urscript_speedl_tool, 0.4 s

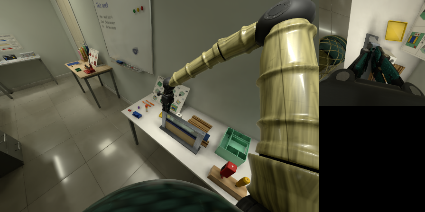R 53 577 616, -5 100 5, 67 0 74, 10. Base. Camera 825, 0 66 75, 100 0 0

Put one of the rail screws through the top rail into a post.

speedl(in_tool([0.000, -0.001, 0.001, 0.00, 0.00, 0.00]), a=5)
rq_move(197)
set_base([0.000, 0.000, 0.000])
